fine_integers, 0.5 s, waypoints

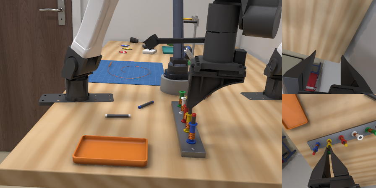R 307 -60 78, 0 0 -100, -96 28 1, 7. L 400 296 125, 1 -3 -100, 8 100 -2, 75. Camera 842 -249 281, -93 15 -32, 15 99 4
30725,-5964,7813,18868,-25081,-65,691,39983,29602,12461,1302,31312,-395,7500

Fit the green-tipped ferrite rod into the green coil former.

27439,-5058,13027,18940,-25243,-108,0,39985,29595,12464,1304,31311,-395,7500
